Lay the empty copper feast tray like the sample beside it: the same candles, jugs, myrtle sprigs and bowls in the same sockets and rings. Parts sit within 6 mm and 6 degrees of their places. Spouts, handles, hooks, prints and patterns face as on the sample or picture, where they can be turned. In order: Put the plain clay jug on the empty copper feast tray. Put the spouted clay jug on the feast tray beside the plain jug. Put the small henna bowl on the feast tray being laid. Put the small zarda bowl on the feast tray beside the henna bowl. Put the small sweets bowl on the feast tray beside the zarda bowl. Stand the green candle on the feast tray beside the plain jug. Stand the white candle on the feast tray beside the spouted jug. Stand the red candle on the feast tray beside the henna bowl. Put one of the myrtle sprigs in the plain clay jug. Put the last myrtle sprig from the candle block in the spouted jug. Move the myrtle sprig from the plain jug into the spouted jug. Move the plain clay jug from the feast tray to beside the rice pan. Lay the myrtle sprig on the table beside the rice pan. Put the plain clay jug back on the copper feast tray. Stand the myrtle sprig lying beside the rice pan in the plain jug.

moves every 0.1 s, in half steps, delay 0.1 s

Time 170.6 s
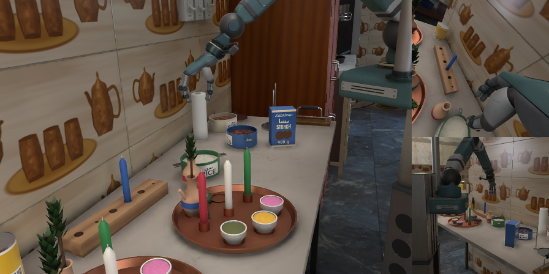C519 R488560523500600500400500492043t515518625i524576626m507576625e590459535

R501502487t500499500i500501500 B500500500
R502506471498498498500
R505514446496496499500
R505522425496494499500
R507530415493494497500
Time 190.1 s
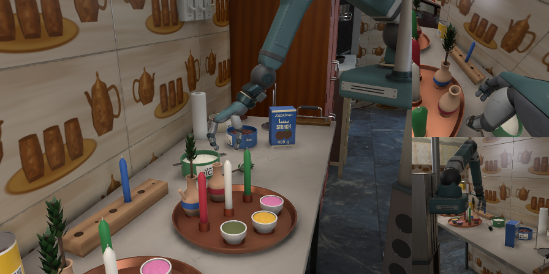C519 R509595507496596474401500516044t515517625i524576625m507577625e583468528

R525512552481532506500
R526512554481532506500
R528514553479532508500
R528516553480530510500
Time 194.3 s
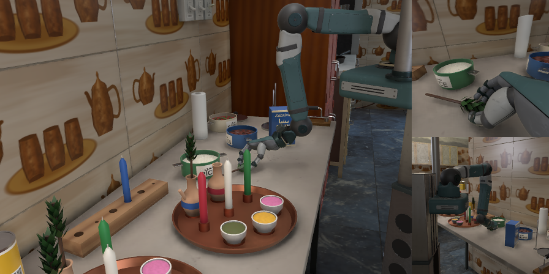C519 R526628542446569453434500576026t515526624i524567625m507567625e566506548

R500468500
R496458499505496495500
R495458497512490487500
R492458493518484480500
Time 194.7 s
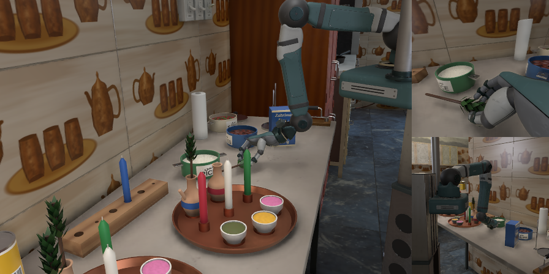C519 R526623542447571453434500575026t515526624i524567625m507567625e567500548

R492460493522480477500
R492462493524476479500
R492466491525474481500
R492468491523474483500
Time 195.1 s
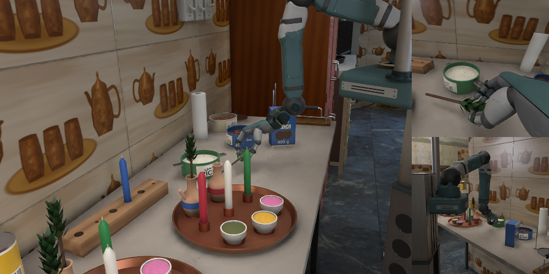C519 R525615541467585460423500563026t515526624i524567625m507567625e573482546

R490470492523472483500
R490472492523470485500
R492472489524470487500
R494474489522470489500
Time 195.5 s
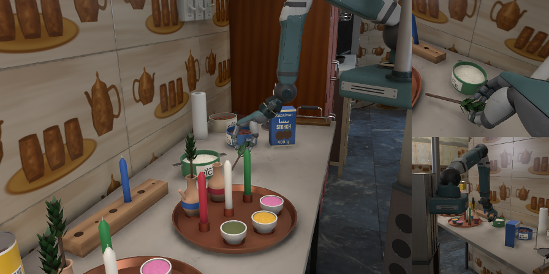C519 R524610540482593469413500549026t515526624i524567625m507567625e577475544

R494476489523470491500
R492480489523468493500
R492480489523468493500
R494482489522468495500
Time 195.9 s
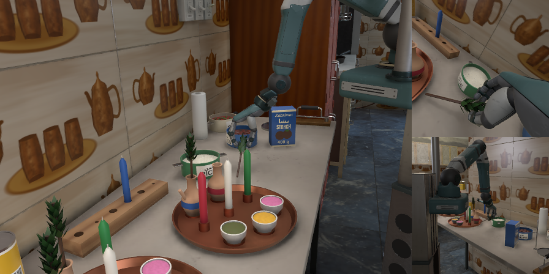C519 R523605538496599484403500525026t515526624i524567625m507567625e581469542

R494482489522468495500
R496482489522466497500
R495484487522466499500
R495484487521466502500
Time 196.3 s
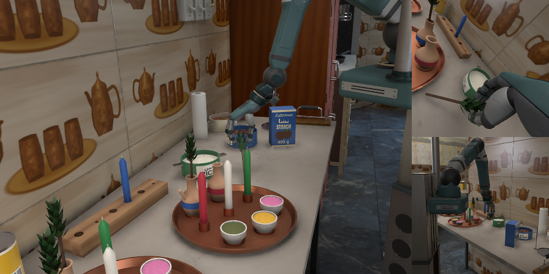C519 R522601537500600498400500505026t515526624i524567625m507567625e583467541

R495486487521468502500
R496486489521468504500
R498488488522468506500
R497488486522468506500
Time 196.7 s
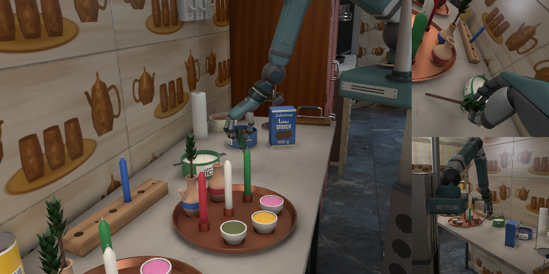C519 R521598535497599513402500481026t515526624i524567625m507567625e585465538

R497488486522468508500
R495488487522468510500
R498490488522468510500t499505500i499497500
R497492486523470512500
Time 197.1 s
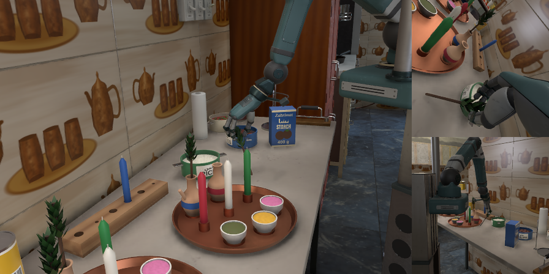C519 R519595533486595529410500456026t515526624i524567625m507567625e586463536

R499492486521470514500
R499492486522472516500
R497494486522472518500
R497496486523474520500
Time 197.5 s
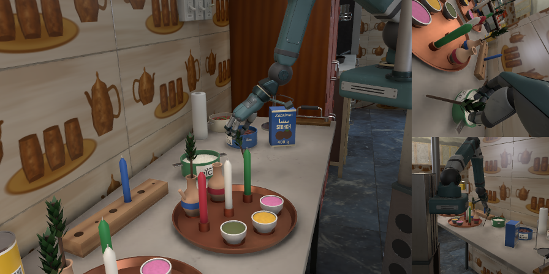C519 R518594531471588538420500440026t514526625i524567626m507567625e586463534

R497498486523474520500
R497500486521476522500t501505499
R498500488519480523500
R498500490514484518500
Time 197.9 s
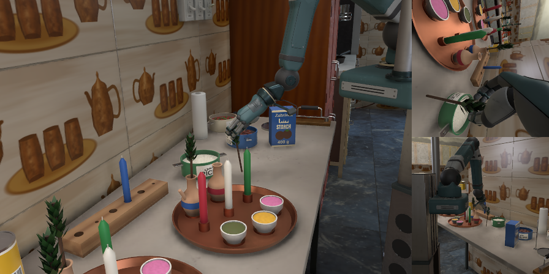C519 R517593528449574544434500425026t514526625i524567626m507567625e584467531

R496500493511490512500
R499502496506494507500
hold
hold
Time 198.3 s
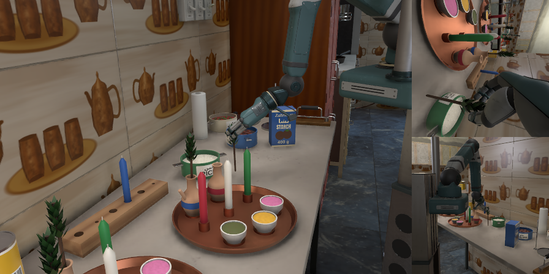C519 R516593527441567545439500421026t514526625i524567626m507567625e582469530

hold
R500490498t501505499
R497478495498500500500t502504499m500499500
R496460489
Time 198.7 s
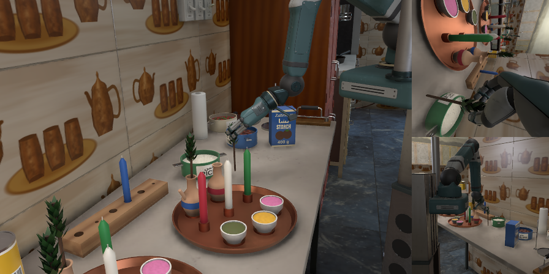C519 R515591526441567545439500421026t515526625i524567626m507567625e584467530

R494448481496498503500t501504499
R490436470496496503500i500498499
R485432460495494503500
R481432451495494503500
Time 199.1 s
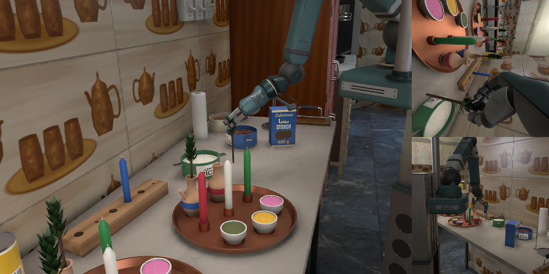C519 R514580522439567542441497419026t515526625i524567626m507567625e589461530

R482436443495492503500
R481444437495490503500
R479452431495490503500t500503499
R476462425493490504500
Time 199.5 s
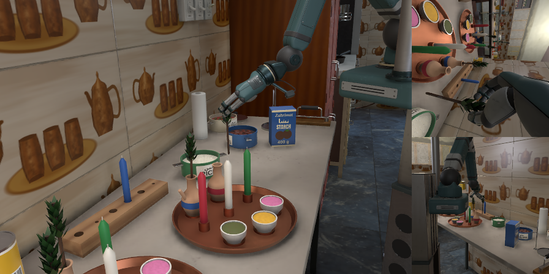C519 R510568510435567536446493416026t515526625i524567625m507567625e597454527

R474472424493490504500
R475490430496490503500
R479502437498490500500
R485512456
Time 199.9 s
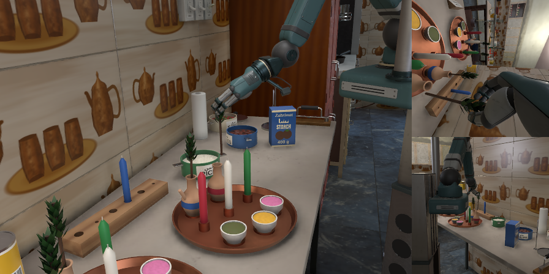C519 R503564493432567529452489413027t515526625i524567625m507567625e597455521

R490512473498496500500
R497510486
hold
hold
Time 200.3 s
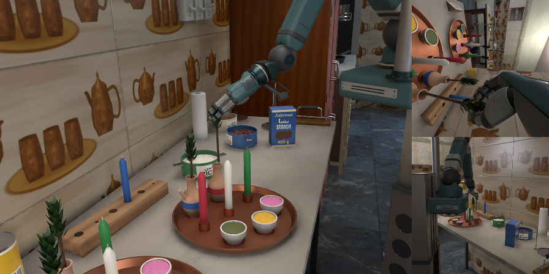C519 R502565490431567527454488412027t515526625i524567625m507567625e595457519

hold
R500502502503498504500
R500504502506496507500
R500506502
R500506502
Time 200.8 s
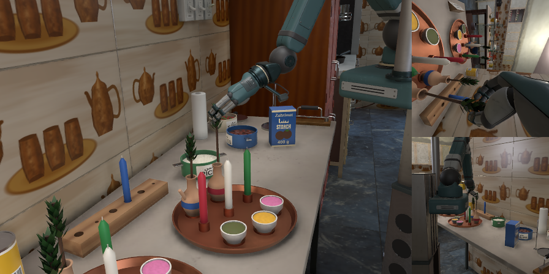C519 R502566490429565528456489411027t515526625i524567625m507567625e595458519

R500510502
R500514500
R500516500
R500514500
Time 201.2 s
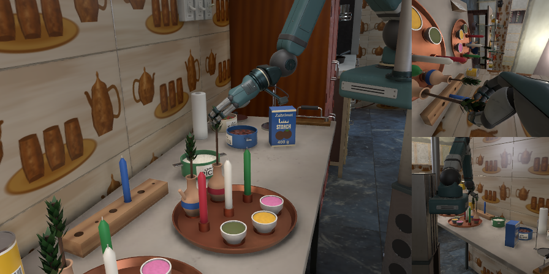C519 R502568490429564528456489411027t515526625i524567625m507567625e593460519

R502510500
hold
hold
hold
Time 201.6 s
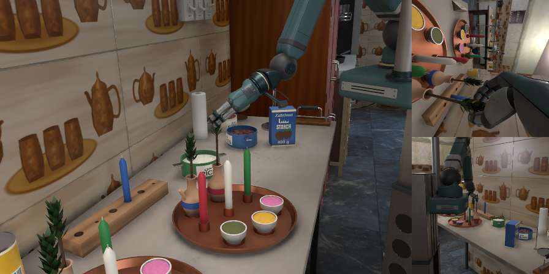C519 R502570490429564528456489411027t515526625i524567625m507567625e592461518

R500508500
R500520500502500500500
R500528500
R500530500
R502528502500500502500
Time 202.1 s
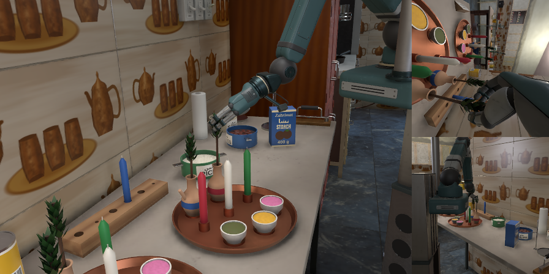C519 R502574490429564528456490411027t515526625i524567625m507567625e590464517

R502524502
R502520502
R500516502502500500500
R500512502
